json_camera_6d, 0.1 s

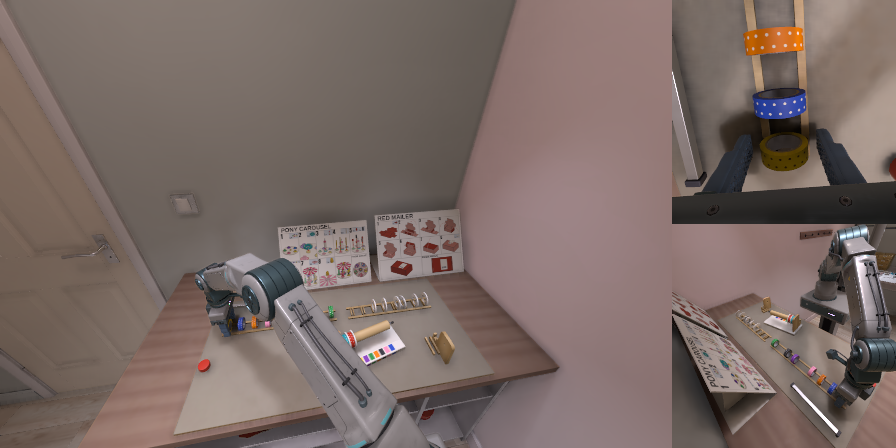R -376 354 791, 0 86 50, 16 50 -85, 60. Base. Camera 739, 0 -87 -50
{"arm": {"position": [-0.376, 0.354, 0.791], "rotation": [0.987, -0.082, 0.138, 0.160, 0.495, -0.854], "gripper": 0.060}, "base": [0.000, 0.000, 0.000]}

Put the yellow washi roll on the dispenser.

{"arm": {"position": [-0.376, 0.356, 0.792], "rotation": [0.987, -0.081, 0.139, 0.161, 0.497, -0.853], "gripper": 0.060}, "base": [0.000, 0.000, 0.000]}
